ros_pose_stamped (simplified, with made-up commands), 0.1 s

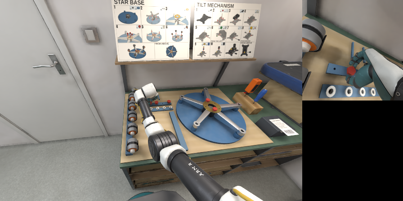R 719 -157 45, 0 0 -100, 92 -40 0, 33, tips 15 23 124, 24 71 125, 7 71 126, -10 40 66, -21 39 59. Base. Head -13 35. Camera 140 -21 608, 72 -18 -67, -22 -98 3
pose: {position: {x: 0.7192, y: -0.1575, z: 0.0448}, orientation: {x: 0.835, y: 0.550, z: 0.001, w: 0.000}}
gripper: {position: 0.0326}
thumb: {thumb_x: 0.0152, thumb_y: 0.0231, thumb_z: 0.1240}
index: {index_x: 0.0237, index_y: 0.0707, index_z: 0.1252}
middle: {middle_x: 0.0066, middle_y: 0.0707, middle_z: 0.1255}
ring: {ring_x: -0.0099, ring_y: 0.0400, ring_z: 0.0657}
little: {little_x: -0.0214, little_y: 0.0390, little_z: 0.0592}
base: {forward: 0.0000, left: 0.0000, turn_left: 0.000}
head: {pan: -0.222, tilt: 0.614}

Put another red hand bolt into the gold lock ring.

pose: {position: {x: 0.7194, y: -0.1576, z: 0.0449}, orientation: {x: 0.836, y: 0.549, z: 0.002, w: 0.000}}
gripper: {position: 0.0233}
thumb: {thumb_x: 0.0152, thumb_y: 0.0271, thumb_z: 0.1240}
index: {index_x: 0.0237, index_y: 0.0657, index_z: 0.1252}
middle: {middle_x: 0.0066, middle_y: 0.0647, middle_z: 0.1255}
ring: {ring_x: -0.0099, ring_y: 0.0399, ring_z: 0.0657}
little: {little_x: -0.0210, little_y: 0.0388, little_z: 0.0584}
base: {forward: 0.0000, left: 0.0002, turn_left: 0.000}
